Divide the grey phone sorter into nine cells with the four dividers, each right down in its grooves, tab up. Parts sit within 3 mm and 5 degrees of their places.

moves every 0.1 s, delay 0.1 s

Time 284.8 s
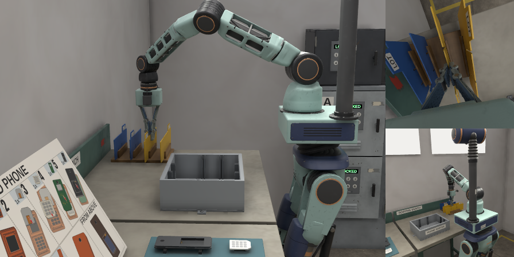C512 R459606726500600500600500490002e516494674

R500488500
R500476500
R500466500
R501456499500499500500
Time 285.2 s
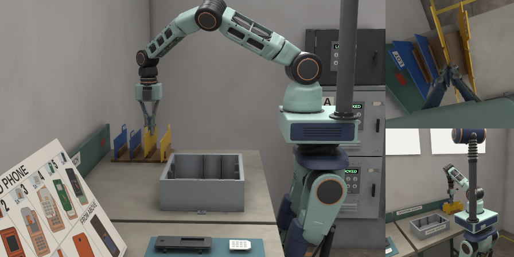C512 R459599726500600500600500490002e517491674

R503453496500497500500
R508459486500491500500e518477488
R514467476500484500500
R519480467500476499500
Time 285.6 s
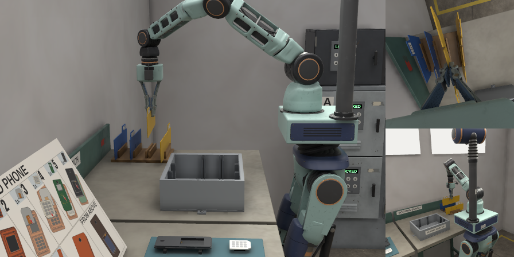C512 R461581722499600500600501500002e524481671

R522488462500470499500
R523495459500467499500
R524499458499466499500
R524500459499466499500
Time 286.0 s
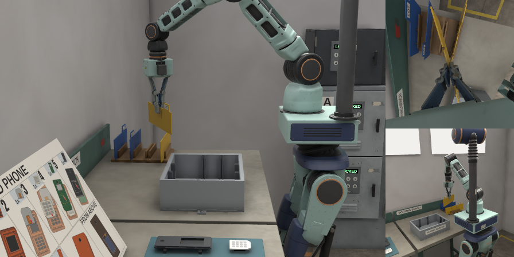C512 R471576705499600501590500544002e537469664

R523500460500466499500
R523500459500466499500
R523500459499466499500
R523500460499467499500
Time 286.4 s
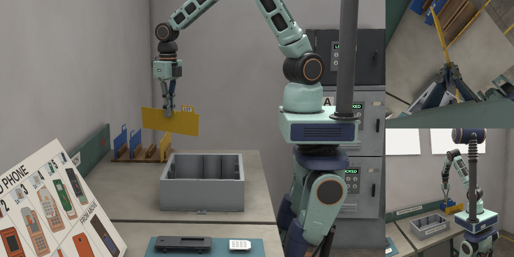C512 R481576687499600501557500582002e549460661

R524500459499466500500
R524500458499466500500
R524500458500466499500
R523500460500466499500
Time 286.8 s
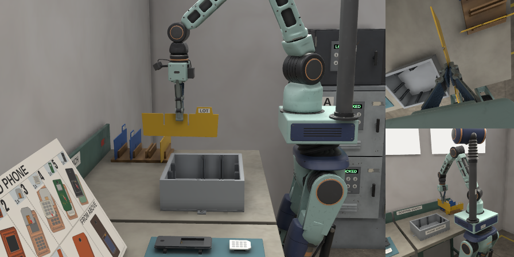C512 R491576669499600500508500600002e561455661

R522500460499466499500
R523500459499466499500
R523500459500467499500
R524500459500466500500
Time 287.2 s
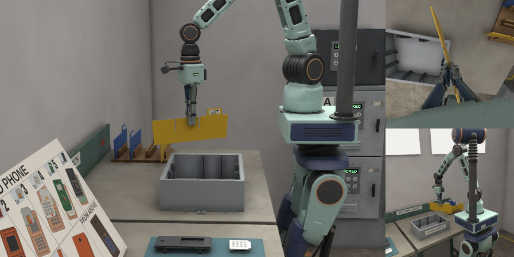C512 R500576652500600500458500591002e568452661

R524500459499466500500
R523499459499466499500
R522500459499466499500
R523502459499467500500
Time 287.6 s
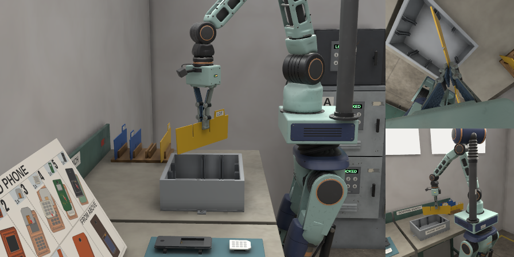C512 R511576633500600500418500558002e573451660

R523503461500468500500e504500489
R520506465500471499500e501501487
R515509471499477499500
R509511483499486500500
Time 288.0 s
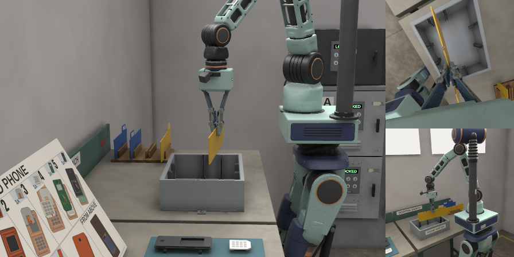C512 R520578617500600500401500516002e575451655

R505509491499494500500
R503506497500498500500
R500503499
R500501500
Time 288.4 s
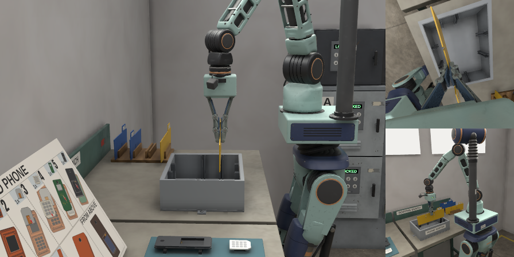C512 R522582614500600500400500507002e573452653

hold
hold
R500502500
R500505500
R500509499500501500500
